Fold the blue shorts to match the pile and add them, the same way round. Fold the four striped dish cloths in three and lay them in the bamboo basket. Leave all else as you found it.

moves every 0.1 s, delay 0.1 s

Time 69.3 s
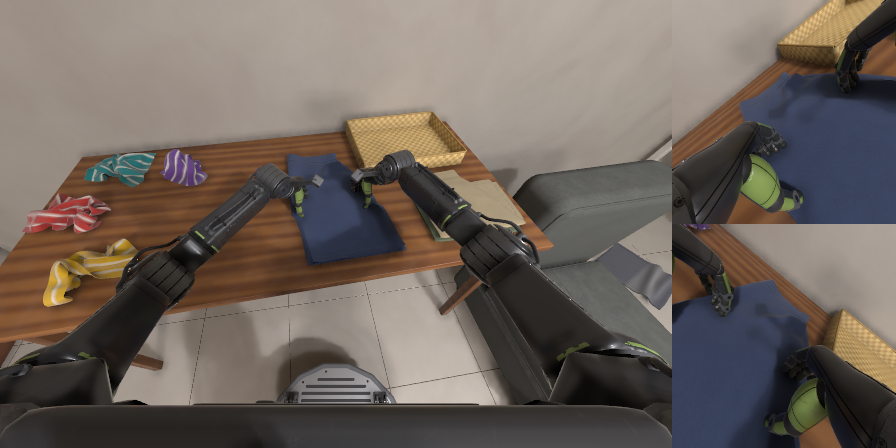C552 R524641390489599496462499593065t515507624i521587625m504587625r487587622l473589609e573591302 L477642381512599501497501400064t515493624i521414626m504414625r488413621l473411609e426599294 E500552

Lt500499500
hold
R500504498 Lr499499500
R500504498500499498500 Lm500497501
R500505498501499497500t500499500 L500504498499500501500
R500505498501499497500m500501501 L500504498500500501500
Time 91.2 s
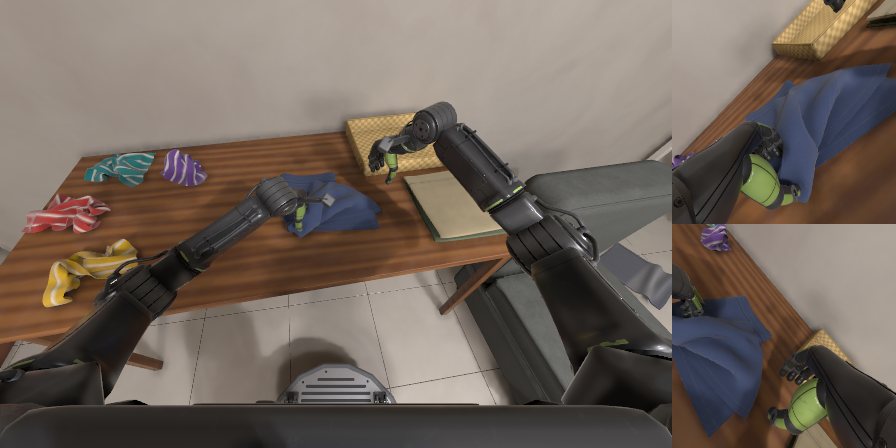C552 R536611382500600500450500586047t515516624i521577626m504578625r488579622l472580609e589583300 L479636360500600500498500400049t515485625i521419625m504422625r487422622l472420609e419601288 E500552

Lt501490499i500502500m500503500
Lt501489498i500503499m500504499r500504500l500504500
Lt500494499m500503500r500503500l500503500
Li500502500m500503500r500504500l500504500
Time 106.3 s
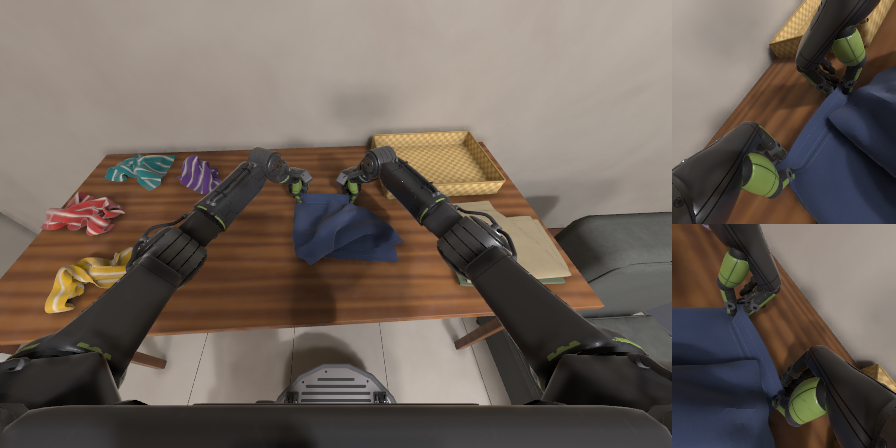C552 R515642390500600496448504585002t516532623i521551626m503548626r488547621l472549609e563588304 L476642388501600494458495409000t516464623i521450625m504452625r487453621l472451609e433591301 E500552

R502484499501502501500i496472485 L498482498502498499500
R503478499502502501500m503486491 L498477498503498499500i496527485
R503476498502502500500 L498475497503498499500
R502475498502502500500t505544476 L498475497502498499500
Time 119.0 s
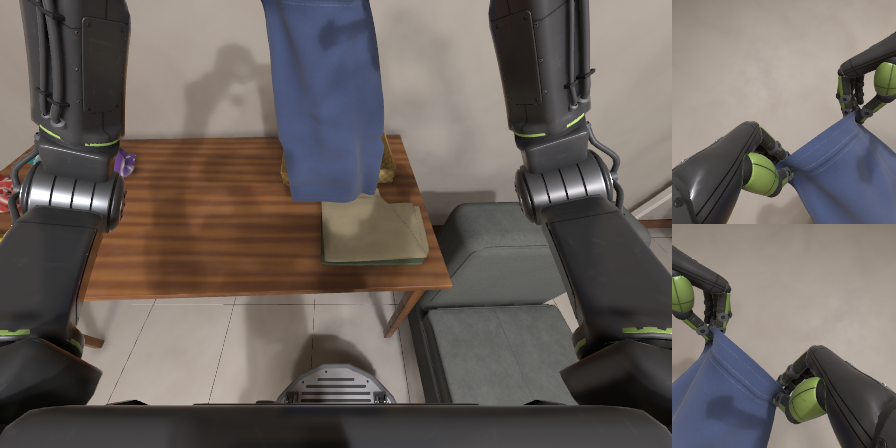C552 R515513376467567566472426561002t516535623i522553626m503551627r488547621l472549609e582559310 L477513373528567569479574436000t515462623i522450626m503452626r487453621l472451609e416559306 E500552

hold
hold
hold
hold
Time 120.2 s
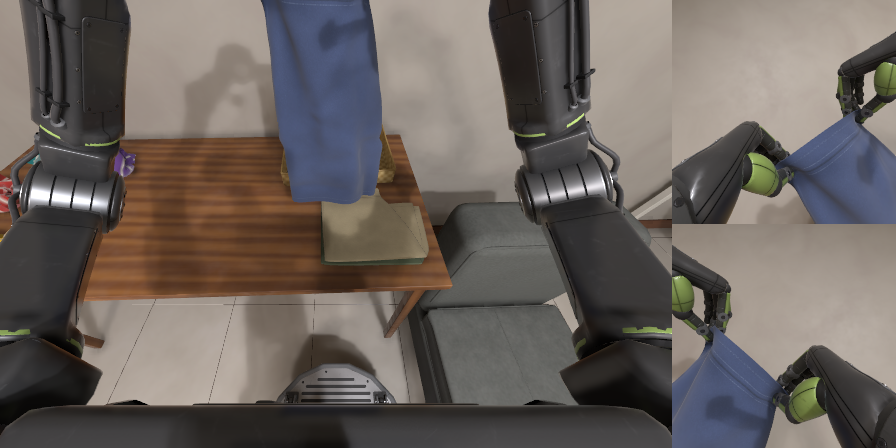C552 R515513376467567566472426561002t516535623i522553626m503551627r488547621l472549609e582559310 L477513373528567569479574436000t515462623i522450626m503452626r487453621l472451609e416559306 E500552

hold
hold
hold
hold
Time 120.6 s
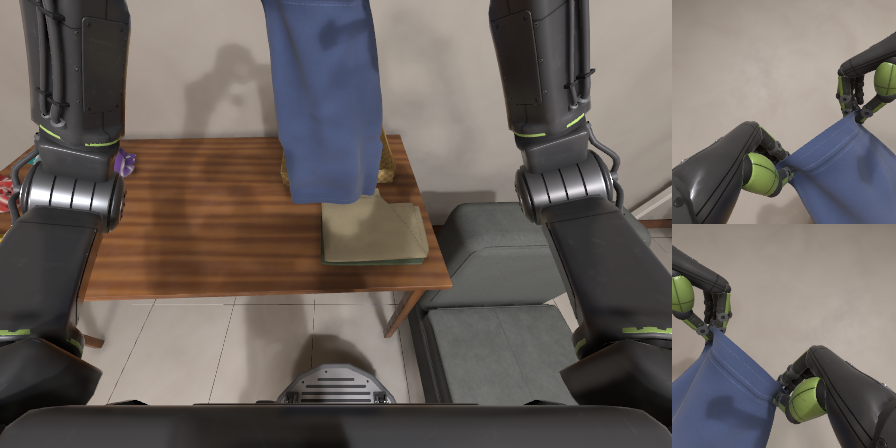C552 R515513376467567566472426561002t516535623i522553626m503551627r488547621l472549609e582559310 L477513373528567569479574436000t515462623i522450626m503452626r487453621l472451609e416559306 E500552

hold
hold
hold
hold
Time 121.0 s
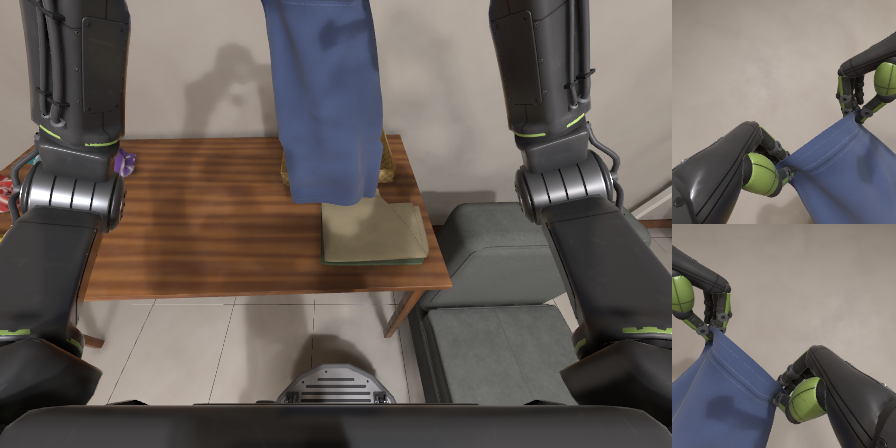C552 R515513376467567566472426561002t516535623i522553626m503551627r488547621l472549609e582559310 L477513373528567569479574436000t515462623i522450626m503452626r487453621l472451609e416559306 E500552

hold
hold
hold
hold
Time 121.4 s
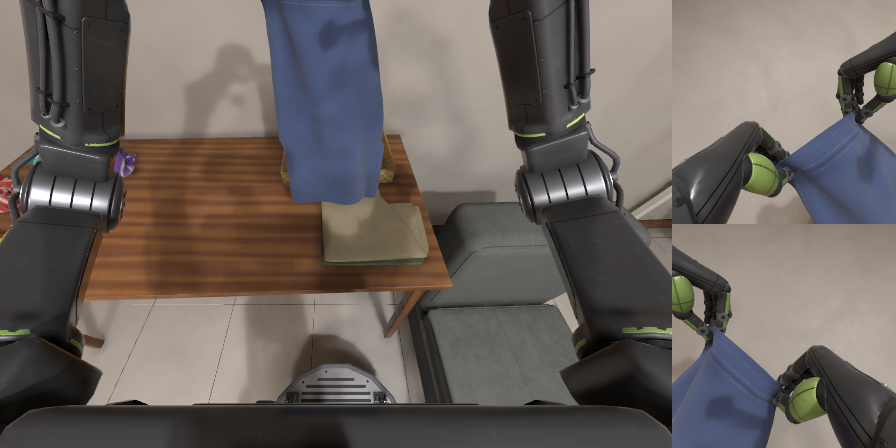C552 R515513376467567566472426561002t516535623i522553626m503551627r488547621l472549609e582559310 L477513373528567569479574436000t515462623i522450626m503452626r487453621l472451609e416559306 E500552

hold
hold
hold
hold
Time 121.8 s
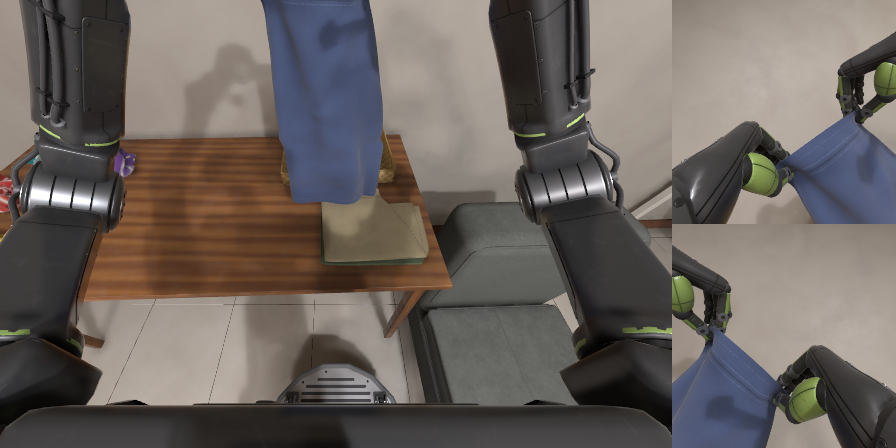C552 R515513376467567566472426561002t516535623i522553626m503551627r488547621l472549609e582559310 L477513373528567569479574436000t515462623i522450626m503452626r487453621l472451609e416559306 E500552

hold
hold
hold
hold
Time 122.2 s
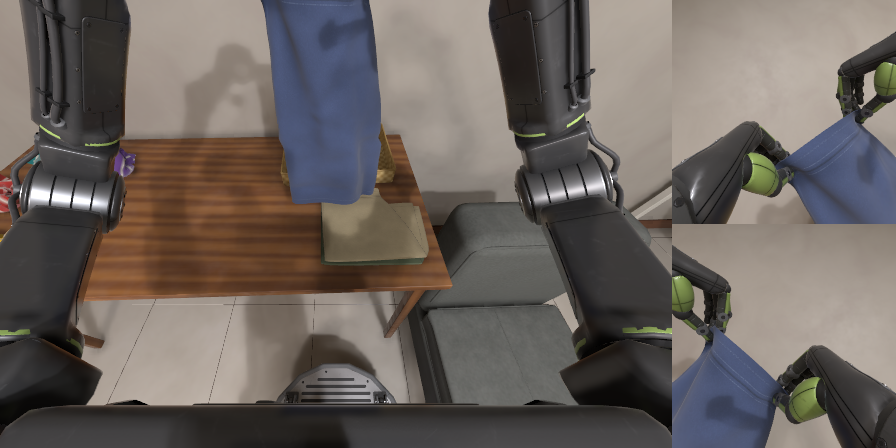C552 R515513376467567566472426561002t516535623i522553626m503551627r488547621l472549609e582559310 L477513373528567569479574436000t515462623i522450626m503452626r487453621l472451609e416559306 E500552

hold
hold
hold
hold
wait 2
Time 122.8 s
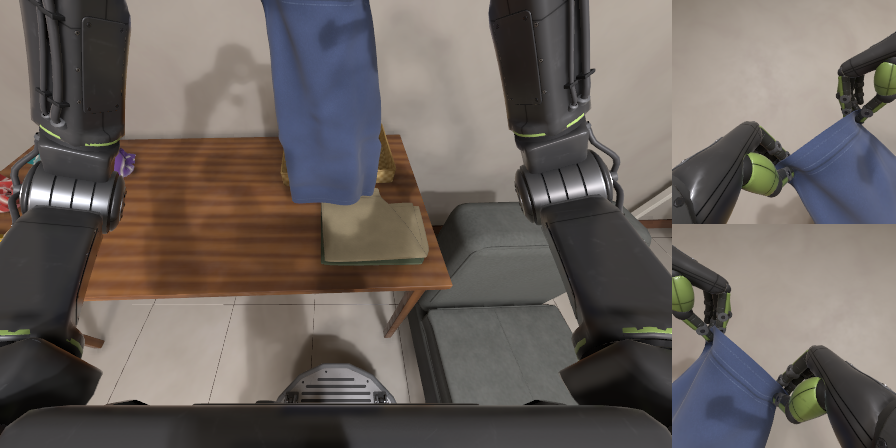C552 R515513376467567566472426561002t516535623i522553626m503551627r488547621l472549609e582559310 L477513373528567569479574436000t515462623i522450626m503452626r487453621l472451609e416559306 E500552

hold
hold
hold
hold
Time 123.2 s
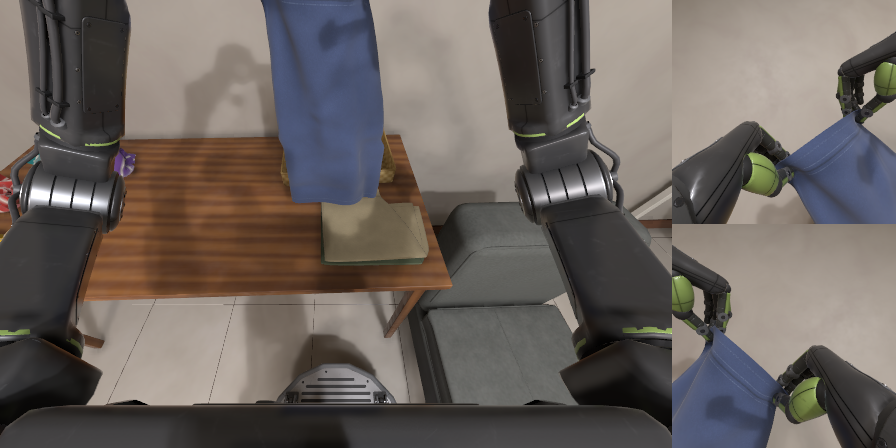C552 R515513376467567566472426561002t516535623i522553626m503551627r488547621l472549609e582559310 L477513373528567569479574436000t515462623i522450626m503452626r487453621l472451609e416559306 E500552

hold
hold
hold
hold
hold
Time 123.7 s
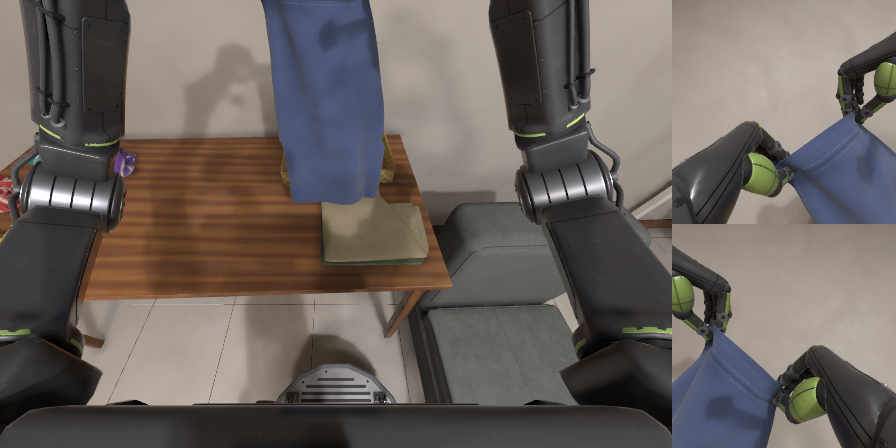C552 R515513376467567566472426561002t516535623i522553626m503551627r488547621l472549609e582559310 L477513373528567569479574436000t515462623i522450626m503452626r487453621l472451609e416559306 E500552

hold
hold
hold
hold
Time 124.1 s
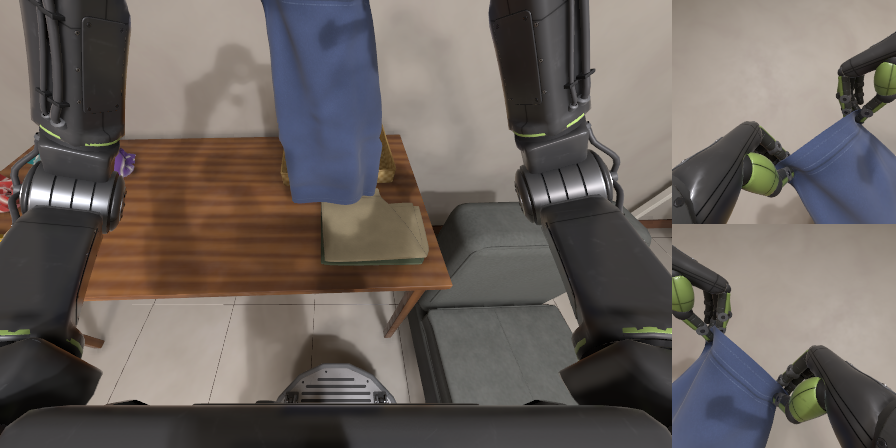C552 R515513376467567566472426561002t516535623i522553626m503551627r488547621l472549609e582559310 L477513373528567569479574436000t515462623i522450626m503452626r487453621l472451609e416559306 E500552

hold
hold
hold
R503498500 L503498500
R507498502 L506498503
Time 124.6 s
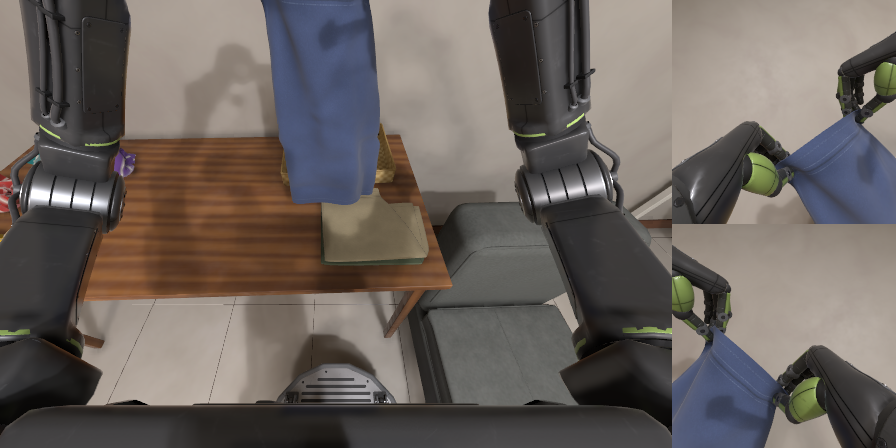C552 R515513376467567566472426561002t516535623i522553626m503551627r488547621l472549609e582559310 L477513373528567569479574436000t515462623i522450626m503452626r487453621l472451609e416559306 E500552

R512499506 L511499507
R516499509 L516499509
R517499510 L518499511
R518499510 L517499511
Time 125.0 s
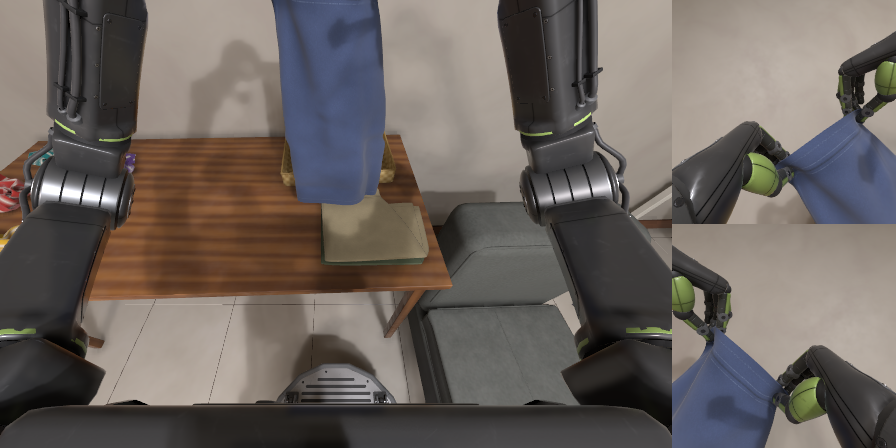C552 R520513379467567566472426561002t516535623i522553626m503551627r488547621l472549609e584559309 L481513377528567569479574436000t515462623i522450626m503452626r487453621l472451609e420559308 E500552

R517499510 L516499511
R515499510501501500500 L515499511
R514499510 L514499511501501500500
R513499510 L513500510
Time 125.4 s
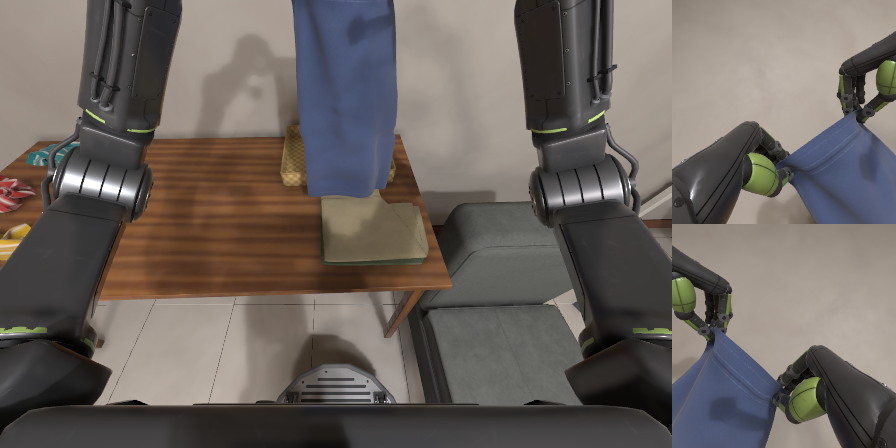C552 R527513384467567567472426561002t516535623i522553626m503551627r488547621l472549609e586559308 L488513382528567569479574436000t515462623i522450626m503452626r487453621l472451609e426557310 E500552

R513499510 L512500510
R512500510 L511500510
R510500510500501500500 L510500510
R509500509 L509500510
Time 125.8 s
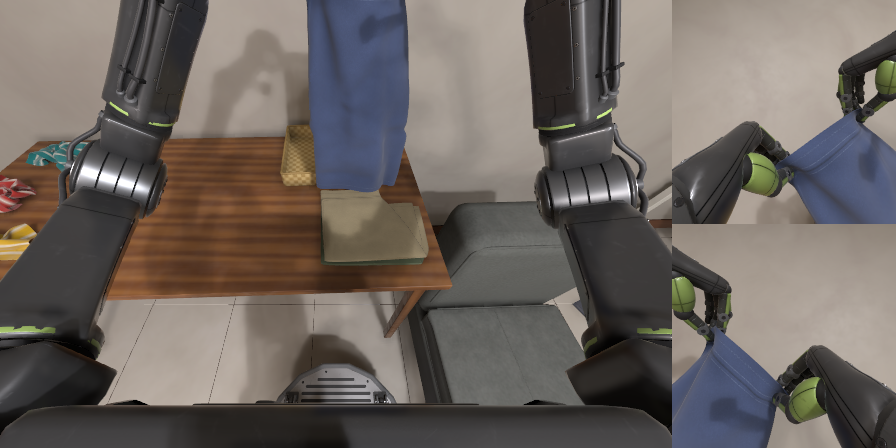C552 R532513389467567567472426561002t516535623i522553626m503551627r488547621l472549609e588559307 L494513388528567569478574437000t515462623i522450626m503452626r487453621l472451609e431556311 E500552

R507500509 L507500510
R507500509 L506501509
R505500509 L505501509
R504501509 L504501509500501500500
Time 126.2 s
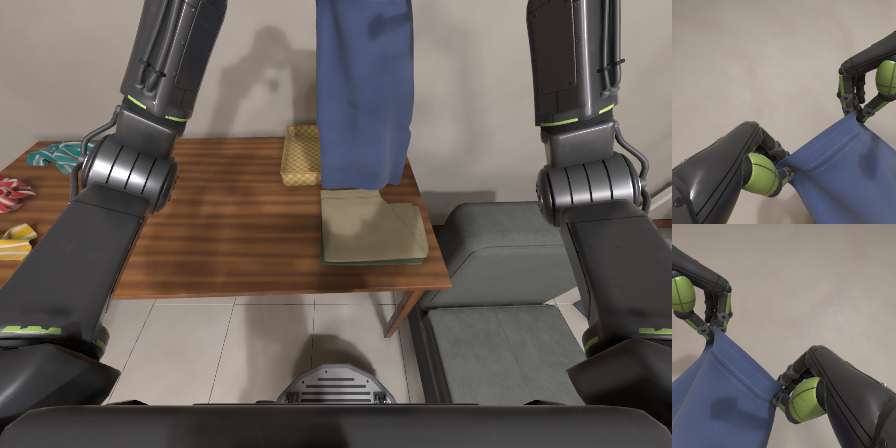C552 R536514394468567567472426561002t516535623i522553626m503551627r488547621l472549609e588558307 L497514393528567569478574437000t515462623i522450626m503452626r487453621l472451609e435555312 E500552

R502502509 L502502510
R501504510500501500500 L501504510
R501508511 L501508510500500500500
R501512511499500499500 L501513511499500500500
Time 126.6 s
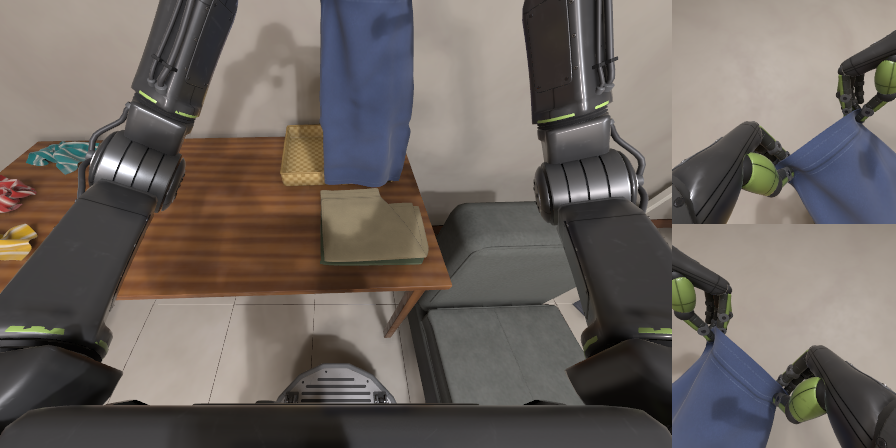C552 R537516399468567567472426561002t516535623i522553626m503551627r488547621l472549609e586557308 L499516397529567568477574437000t515462623i522450626m503452626r487453621l472451609e437554312 E500552

R501515510 L500515511499500500500
R501516509499500500500 L500516509499500500500
R500513506 L500513506499500500500
R500509502499500499500 L500510503499500501500
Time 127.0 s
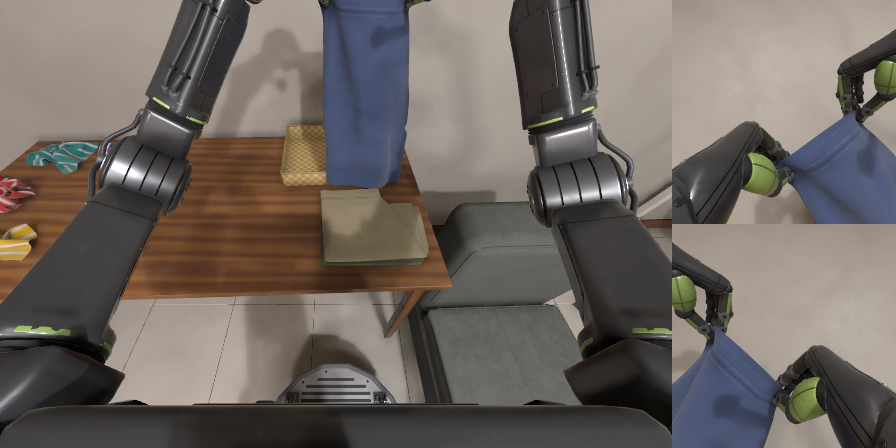C552 R538523404469569566472427563002t516535623i522553626m503551627r488547621l472549609e585559308 L499523402528568567477573436000t515462623i522450626m503452626r487453621l472451609e439557312 E500552

R500505497499500499500 L500505497499500501500
R500503493499500499500 L500503492498500500500
R500502488498500499500 L500501487498500500500
R500501484 L500501484
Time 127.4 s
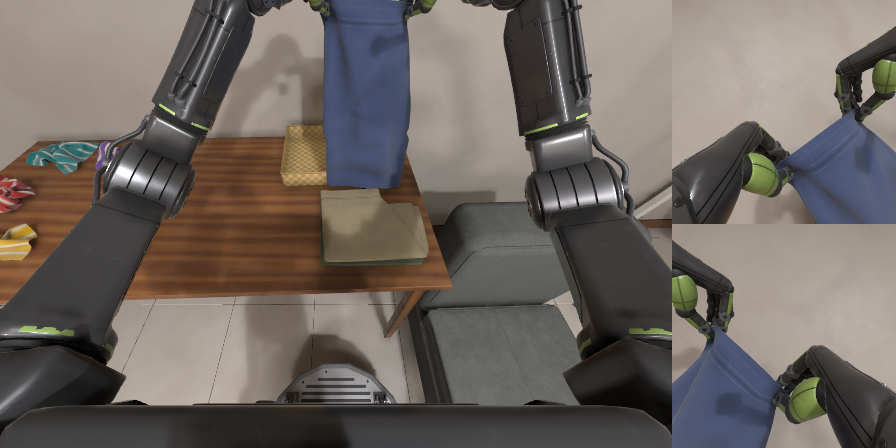C552 R538526404469570564471429564002t516535623i522553626m503551627r488547621l472549609e586561307 L500526402528570566476571434000t515462623i522450626m503452626r487453621l472451609e439558312 E500552

R500500480498500499500 L500501481498500501500
R500500478 L500501479
R500500477498500500500 L500500477498500501500e491502498
R500500477498500499500 L500500477
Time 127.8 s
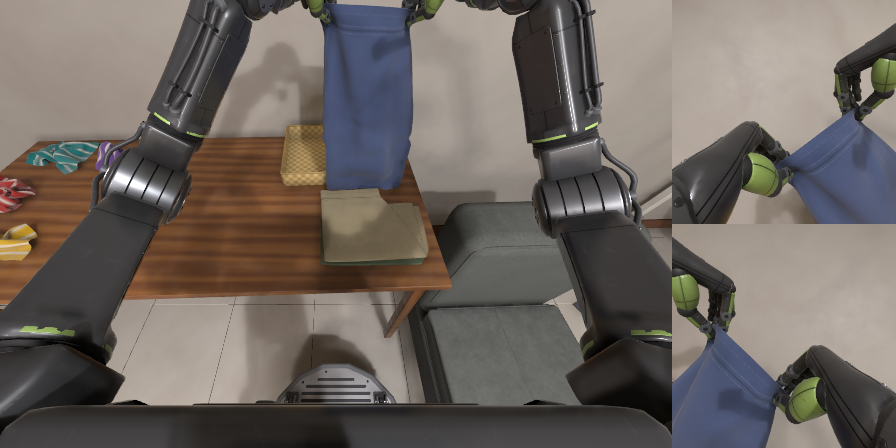C552 R539527397470572563470431566002t516535623i522553626m503551627r488547621l472549609e590563306 L500527395527572564475569432000t515462623i522450626m503452626r487453621l472451609e437561312 E500552

R500500478498500499500 L499500478498500500500
R500501480498500499500 L500502480497500500500
R500501482498500499500 L500501482497500501500
R500501482497500499500 L500501482497500501500
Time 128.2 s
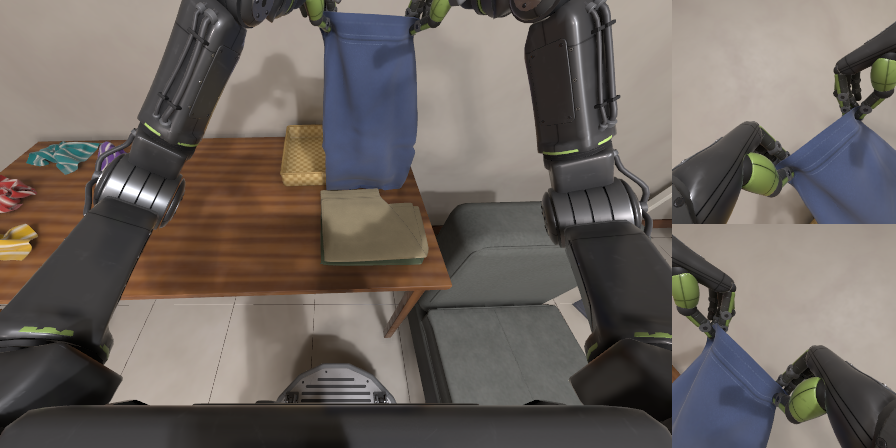C552 R539528388471574561470433568002t516535623i522553626m503551627r488547621l472549609e593566304 L500529386526574562475567430000t515462623i522450626m503452626r487453621l472451609e434562311 E500552

R500501482497500499500 L499502482497500501500
R499501482497500499500 L499502482497500501500
R499502482497500499500 L499502482497500501500
R499502482497500499500 L500502482497500501500
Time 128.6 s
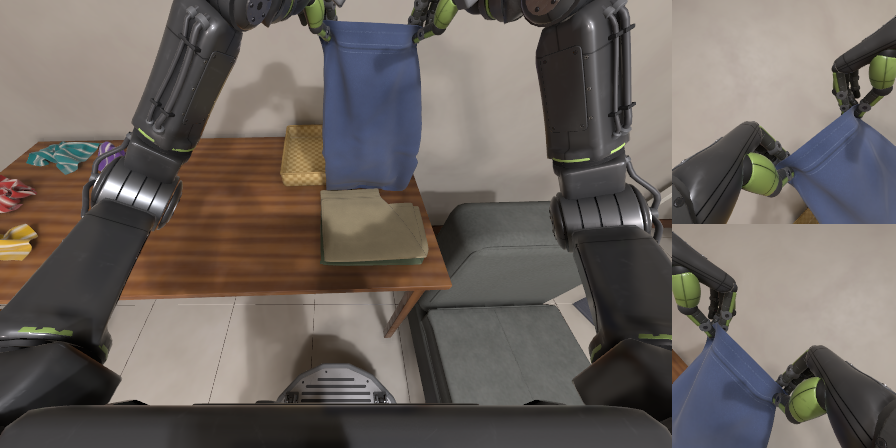C552 R539530381473577558469436570002t516535624i522553626m503551627r488547621l472549609e596566302 L500530379525577559474564427000t515462623i522450626m503452626r487453621l472451609e432563311 E500552

R499502482497499498500 L500503482498500501500
R499503483 L499503483498500501500
R499504484498500499500 L499504484497500501500
R499504484497500499500 L499504484497500501500
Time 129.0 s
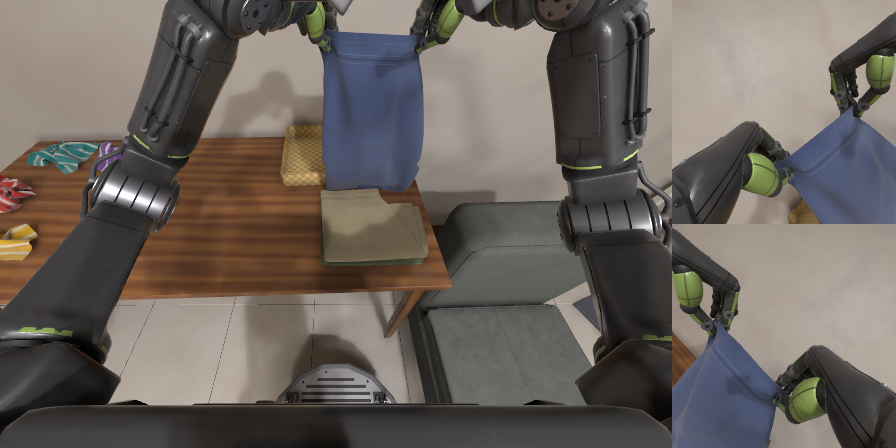C552 R539532373474579555467439572002t516534624i522552626m503551627r488547621l472549609e599567301 L501532372524579556474561425000t515462623i522450626m503452626r487453621l472451609e431564310 E500552

R499505484496500499500 L498505485497500501500
R499506485497500498500 L498506485497501501500
R498507486497500498500e507499496 L498507485497501501500
R498508486497500499500e506500496 L498508486497500501500
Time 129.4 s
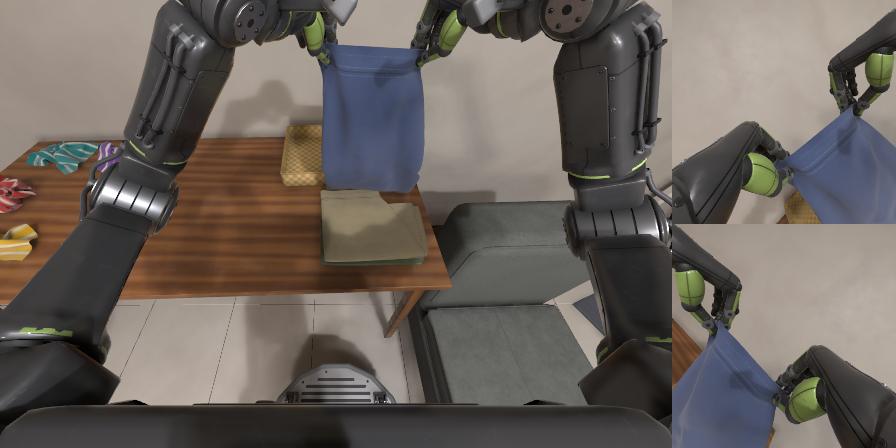C552 R539535367475582551466443575002t516534624i522552626m503551627r488547621l472549609e601568299 L500535366523582553472557423000t515462623i522450626m503452626r487453621l472451609e430565310 E500552

R498509486497500499500 L499510486497500501500
R499510486497500499500 L499511487496500501500
R499511487497500499500 L499511488496500501500
R498510489497500499500 L499510489497500501500
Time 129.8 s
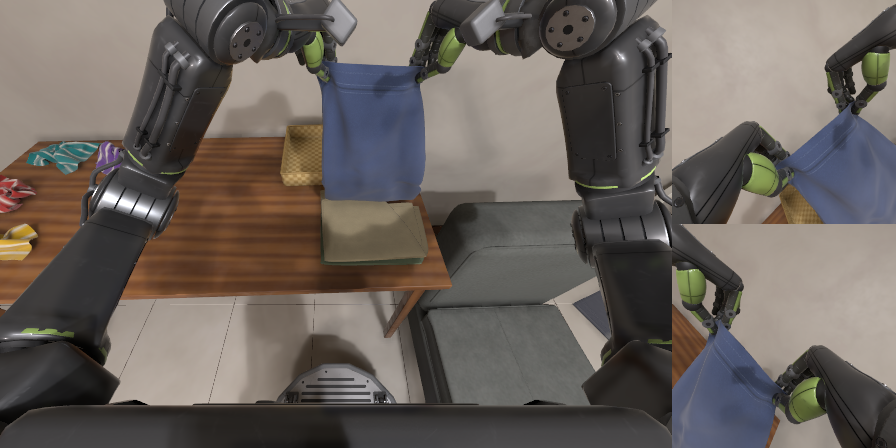C552 R539539362477585548465447577002t516534624i522552626m503551627r488547621l472549609e603569297 L500540360522585549471553420000t515462623i522450626m503452626r487453621l472451609e430567310 E500552

R498507492 L498508491
R499504494499500499500 L498504494499500501500
R499502496499500499500 L499501496
hold
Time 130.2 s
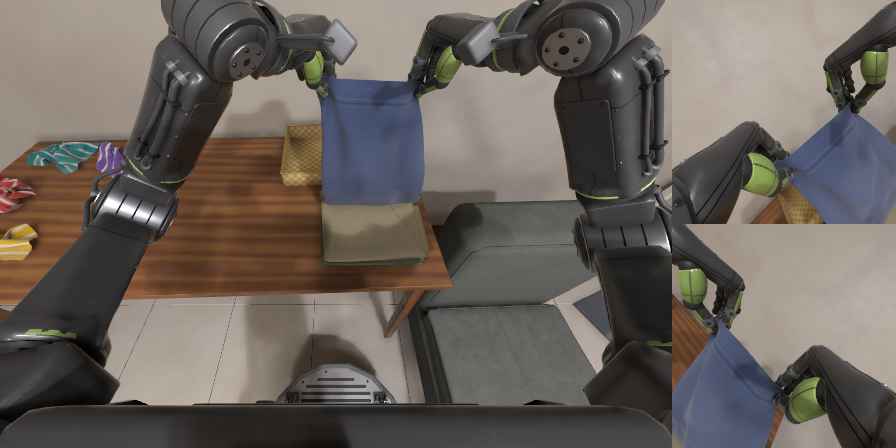C552 R538543358478586546465449579002t516534624i522552626m503551627r488547621l472549609e604571296 L500544357521586546471550419000t515462623i522450626m503452626r487453621l472451609e429569309 E500552

hold
hold
hold
hold
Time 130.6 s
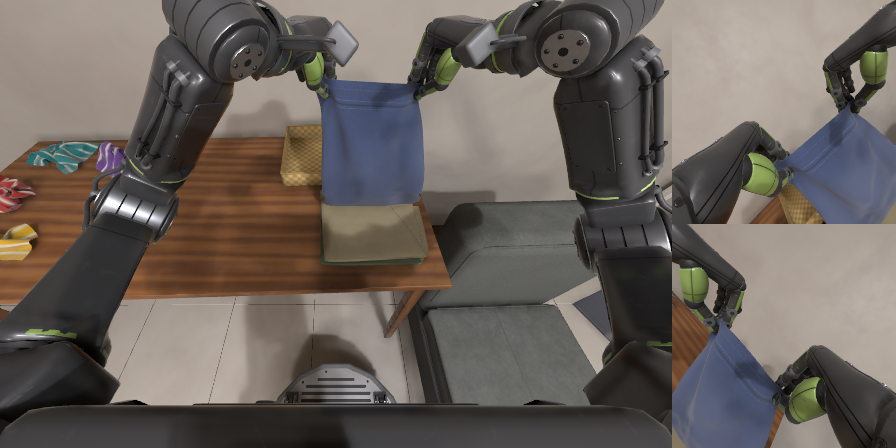C552 R538544358478587545465450579002t516534624i522552626m503550627r488547621l472549609e604571296 L500544357520587546471550419000t515462623i522450626m503452626r487453621l472451609e429569309 E500552

R499497499 L498499499
hold
hold
R499499498
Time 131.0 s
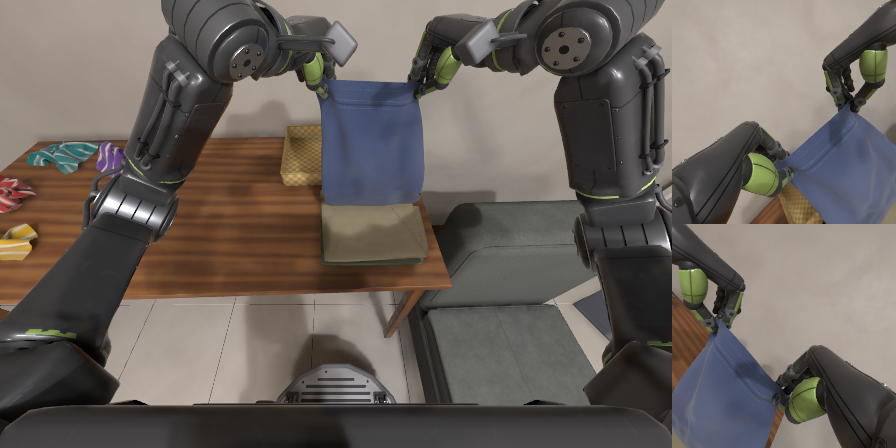C552 R538543358478587545465450579002t516534624i522552626m503550627r488547621l472549609e604570296 L500544357520587546470550419000t515462623i522450626m503452626r487453621l472451609e429569309 E500552

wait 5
L499498498
hold
hold
hold
hold
R499498496 L499499496
R499498492 L499499493
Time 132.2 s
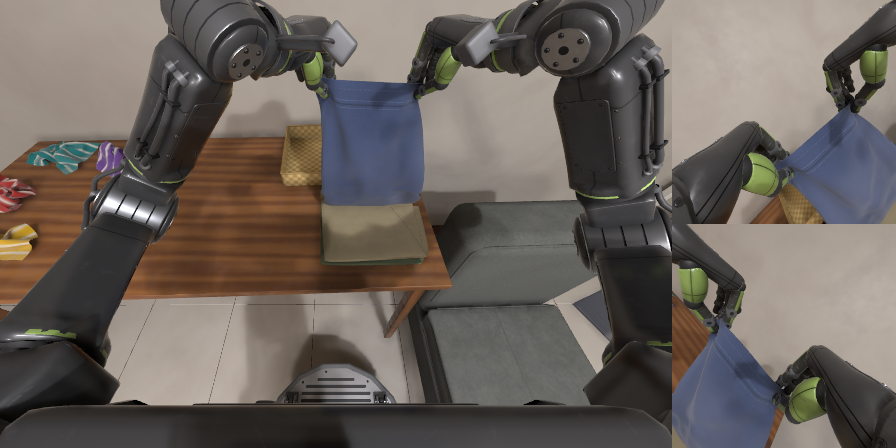C552 R538544358478587545465450579002t516534624i522552626m503550627r488547621l472549609e604570296 L500544357520587546471550419000t515462623i522450626m503452626r487453621l472451609e429569309 E500552

R500498487499500500500 L499498487499500500500
R500499483 L499498483
R500499481499500499500 L499498481499500500500
R500499481 L499498481
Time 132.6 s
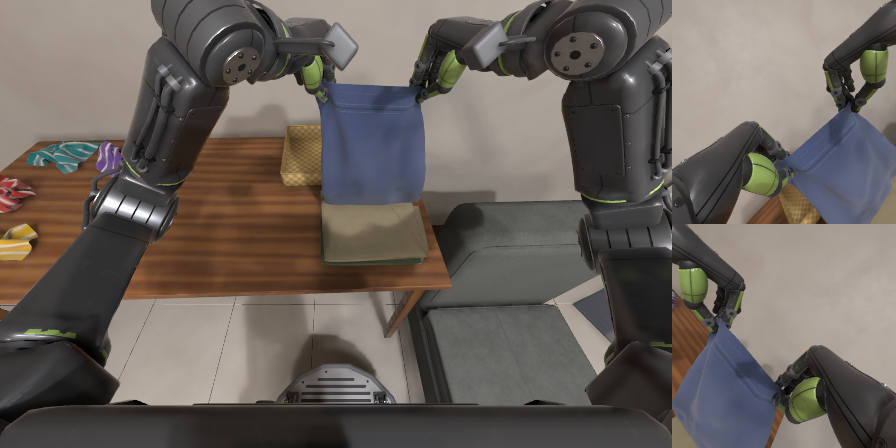C552 R538543354478587544465451579002t516534624i522552626m503550627r488547621l472549609e605570295 L500544352520587545470550418000t515462623i522450626m503452626r487453621l472451609e429568309 E500552

R499498482499500500500 L499498482498500501500
R499498483498499500500 L499498483e500494501
R499498484 L499498483e497494501
R499499485498500499500 L499499484499500500500e495491500
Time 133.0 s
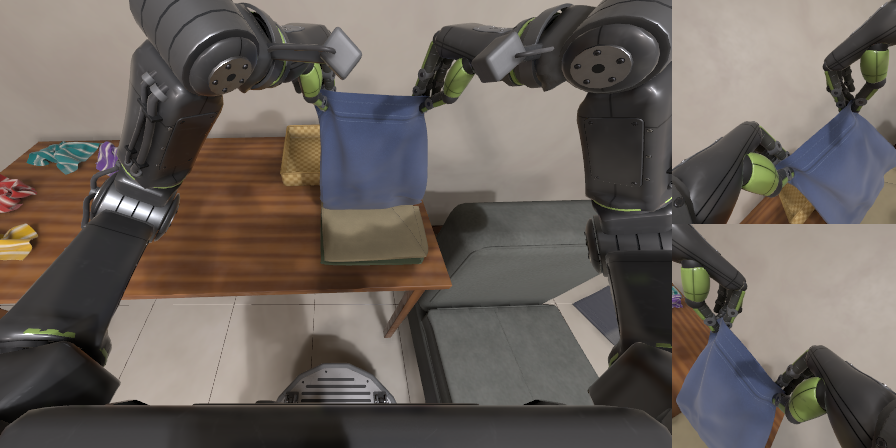C552 R538544346478588543464452580002t516534624i522552626m503550627r488547621l472549609e607570294 L500544345520588544470548417000t515462623i522450626m503452626r487453621l472451609e429567309 E500552

R499501485497500498500 L498501485497500501500e495490500
R499502486497500498500 L498501487496500501500e495489500
R498506487496500498500 L499506487495500501500e493491500
R498509488495500498500 L499509488496500502500e491491499
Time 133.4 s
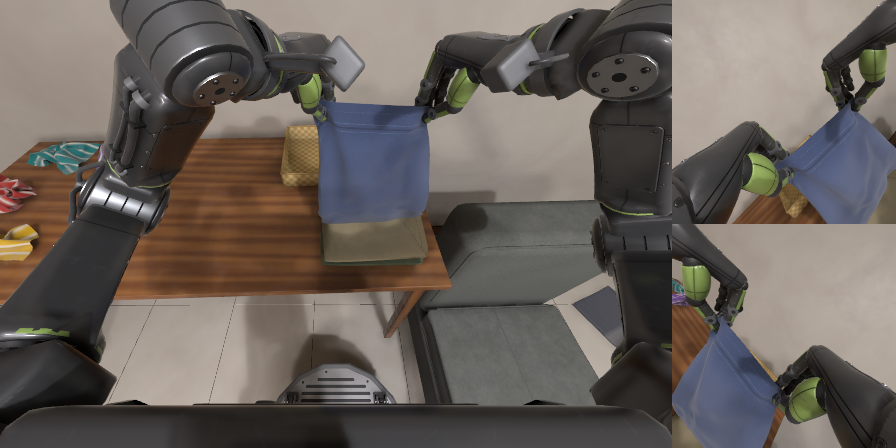C552 R538545340480589540463455581002t516534624i522552626m503550627r488547621l472549609e608569294 L499545339519589541470545416000t515462623i522450626m503452626r487453621l472451609e427564310 E500552

R498511488496500498500 L498512488496500502500e489492498
R498513488496500498500 L498513488495500501500e488492497
R498515489495500498500 L498515489495500501500e487492496
R499515490496500498500 L499514490496500501500e488492496
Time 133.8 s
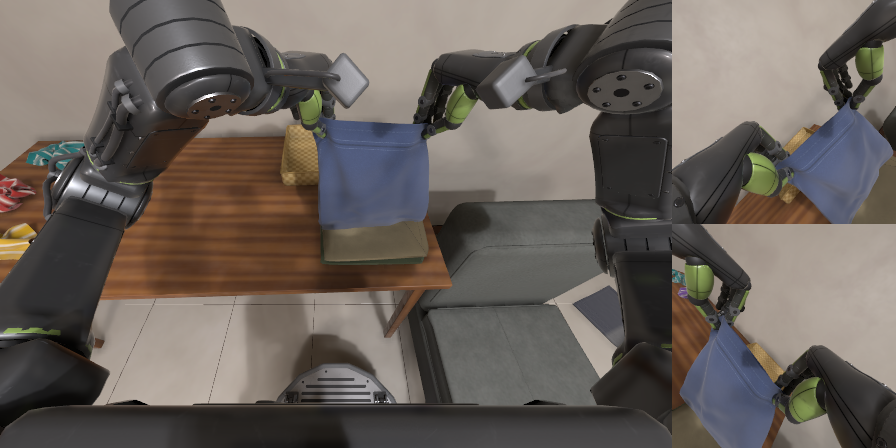C552 R538550335483592534462461584002t516534624i522552626m503550627r488547621l472549609e608569293 L499550334516592535469538413000t514462623i522450626m503452626r487453621l472451609e423559309 E500552

R499516490496500498500 L499516490496500502500e488491496
R499515490496500498500 L499515490496500502500e490493497
R499514490495500498500 L498514490495500501500e494496497
R499513490495500498500 L498513490495500501500e496498498
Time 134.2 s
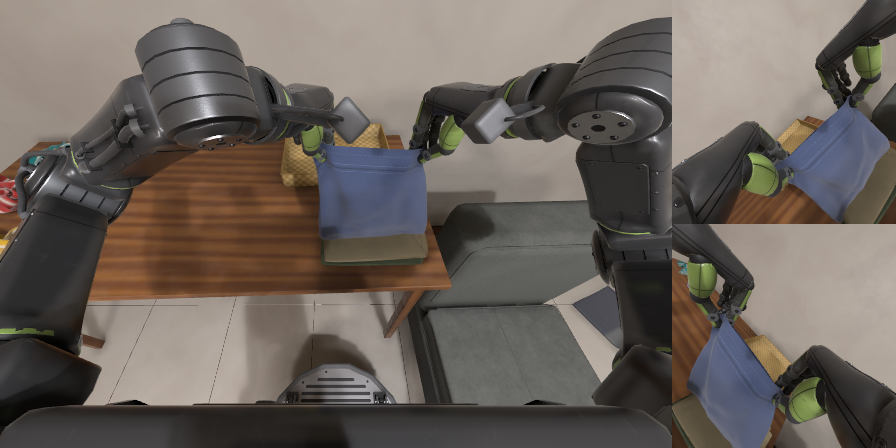C552 R538558332485595529461467586002t516534624i522552626m503550627r488547621l472549609e610572291 L499557330514595529468533411000t514462623i522450626m503452626r487453621l472451609e418556307 E500552

R499512491496500498500 L499512491496500501500e495495498
R499514491496500498500 L499514491495500502500e496498499
R499513491496500498500e502503496 L499512491495500502500e498501499
R499513491495500498500e505497494 L499513491496500502500e500504500
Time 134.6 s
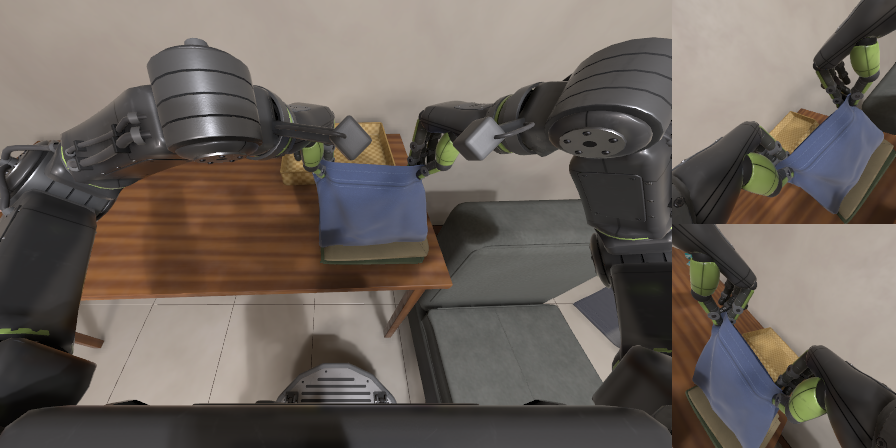C552 R537563328488597523460474588002t516534624i522552626m503550627r488547621l472549609e610573291 L499563326512597523468525409000t514462623i522450626m503452626r487453621l472451609e416554307 E500552

R499513492495500498500e509493493 L499513492496500501500e500505499
R499515491496500498500e507497494 L499515492496500501500e497501499
R499514491496500498500 L499514492496500502500e495494498
R499514492495500498500 L499514492495500502500e497498499
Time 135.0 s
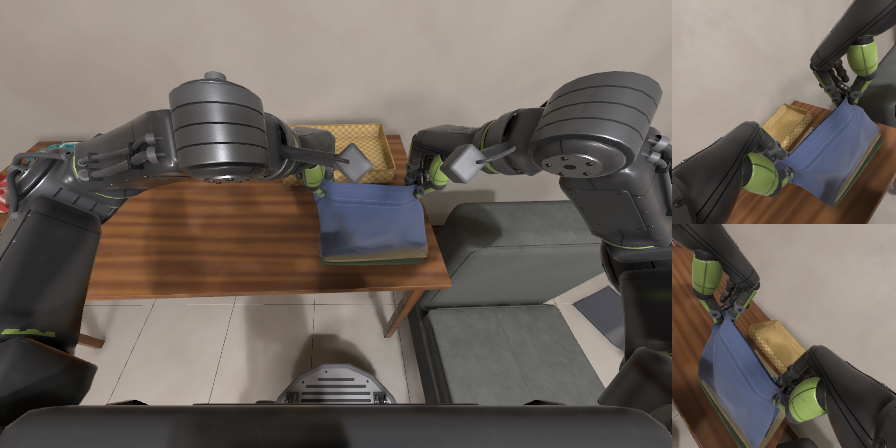C552 R537570324490598517460481590002t516533624i522552626m503550627r488547621l472549609e613573288 L499570323510598516467519408000t514462623i522450626m503452626r487453621l472451609e416556306 E500552

R500513493496500498500 L499513493495500501500e499502499
R500514494496500498500 L499513494496500501500e500508500
R499509495497500498500 L499508495498500501500e500506500
R499506496 L499506496498500501500e501504500
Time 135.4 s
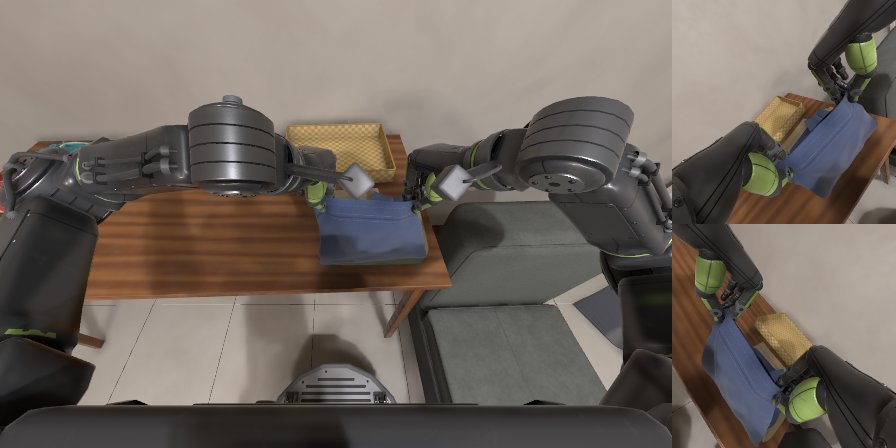C552 R537576322493599511459487590002t516533624i522551626m503550627r488547621l472549609e613575287 L499576320508599510467512407000t514462623i522450626m503452626r487453621l472451609e415556306 E500552

hold
hold
L499498499
hold
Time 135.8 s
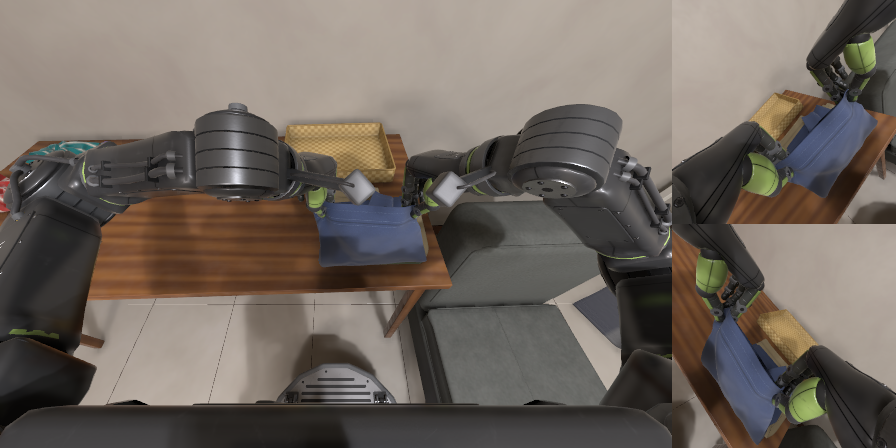C552 R537578321494599509459489591002t516533624i522551626m503550627r488547621l472549609e613576287 L499578319507599508466510406000t514462623i522450626m503452626r487453621l472451609e415557306 E500552

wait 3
R500499500 L499498500
R499499501 L499498502 B498499500
R499499503 L498498503 B496499500
R500498504 L498498504 B494499500
R499498505 L498498505 B493499500
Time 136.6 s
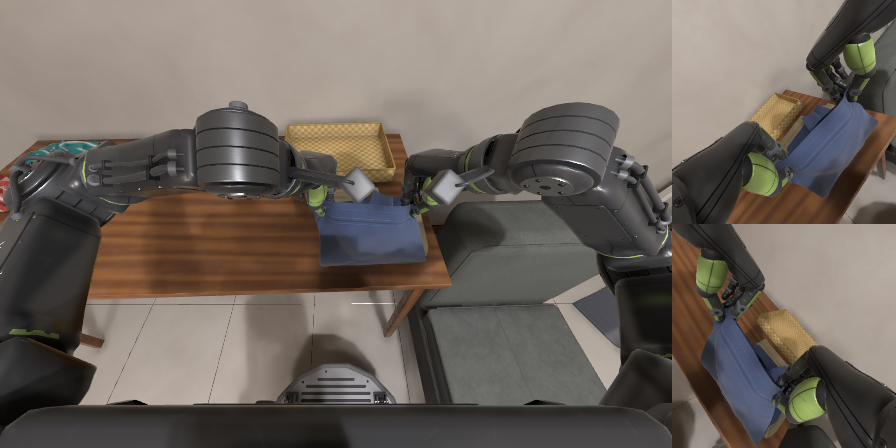C552 R537578322494599509459489591002t516533624i522551626m503550627r488547621l472549609e613576286 L499578320507599508466510406000t514462623i522450626m503452626r487453621l472451609e415557306 E500552

R498499507 L498499508 B492499500
R499499510 L498499510 B490499500
R499499511 L498498511 B489499500
R498499511 L498498512 B487499500
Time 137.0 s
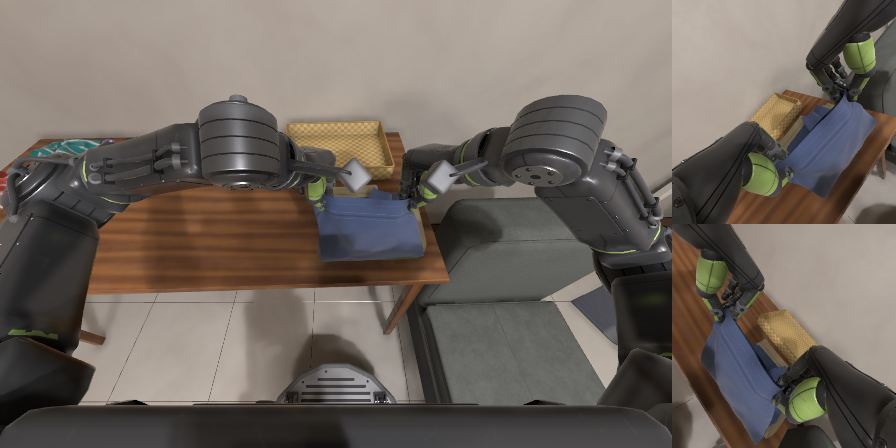C552 R537578325494599509459489591002t516533624i522551626m503550627r488547621l472549609e612576288 L498578324507599508466510406000t514462623i522450626m503452626r487453621l472451609e414558305 E500552

R498499512 L497498513 B486499500
R498499513 L497498514 B486498500
R498499515 L497498515 B485498500
R499499516 L498498516 B484498500
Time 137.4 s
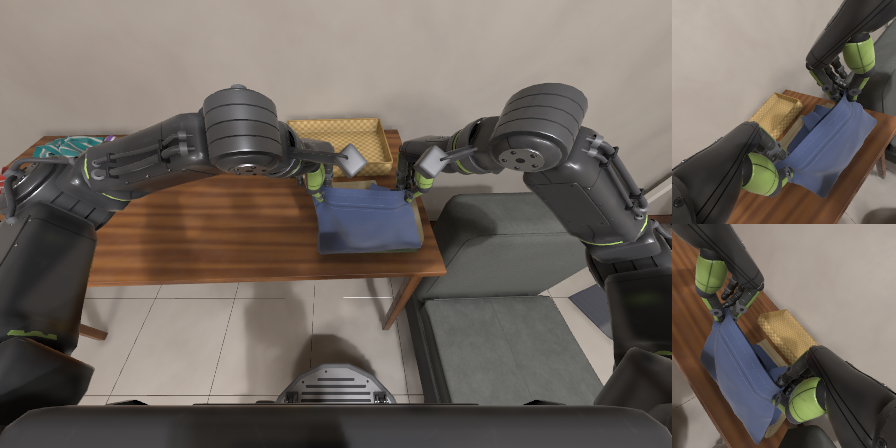C552 R536578331494599509459489591002t516533624i522551626m503550627r488547621l472549609e610576289 L498578330507599508466510406000t514462623i522450626m503452626r487453621l472451609e413558305 E500552

R498499515 L497498516 B484498500
R498499515500500500500 L497498516 B484498500
R498499516 L497498517 B483498500
R498499516 L497498516 B483499500
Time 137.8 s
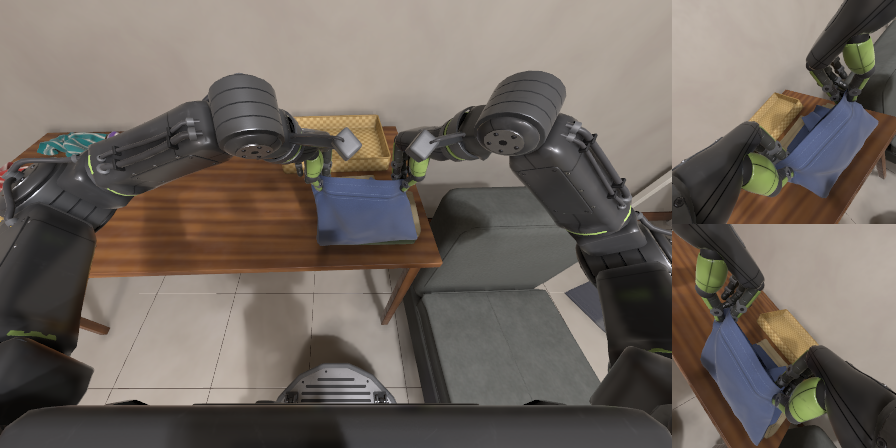C552 R535578338494599509459490591002t516533624i522551626m503550627r488547621l472549609e608576291 L497578337507599508466510406000t514462623i522450626m503452626r487453621l472451609e413559305 E500552

R498498515 L497498515e498497499 B484499500
R498499515 L497498516 B484498500
R498499515 L497498516 B485498500
R499500514 L499499514 B486498500
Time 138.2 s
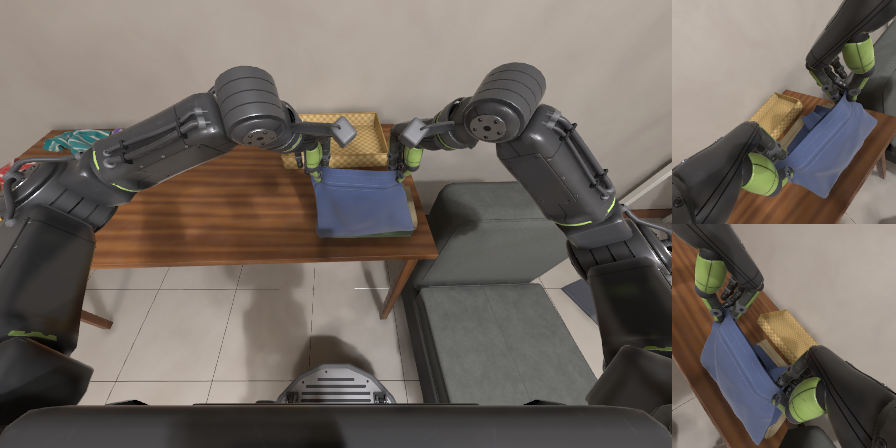C552 R534579345494599509459490591002t516533624i522551626m503550627r488547621l472549609e606576293 L496579344507599508466510406000t514462623i522450626m503452626r487453621l472451609e413559304 E500552

R499499513 L498498513 B487498500
R499499511 L498498512 B487499500
R499498510 L498498511 B488499500
R498498508 L497498510 B490499500
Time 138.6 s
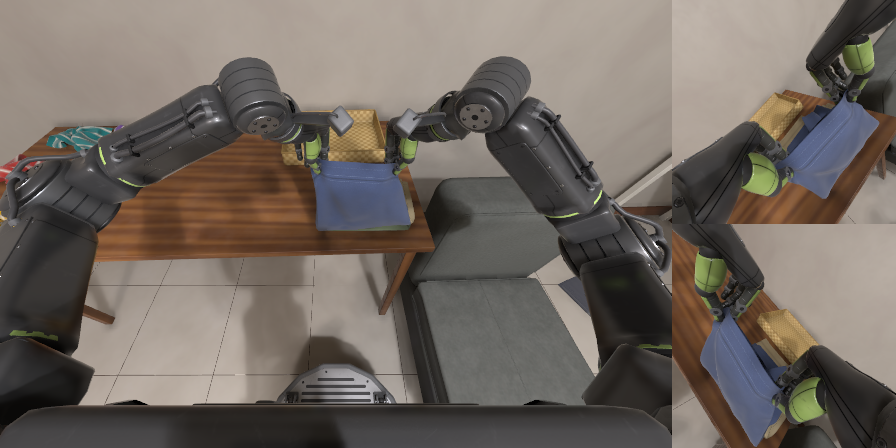C552 R534579351494599508459490591002t516533624i522551626m503550627r488547621l472549609e603576295 L495579350507599508466510406000t514462623i522450626m503452626r487453621l472451609e413559305 E500552

R498499507 L498498508 B492499500
R499499507 L499499507 B493499500
R500499505 L499499506 B494499500
R500499502 L499498503 B496500500
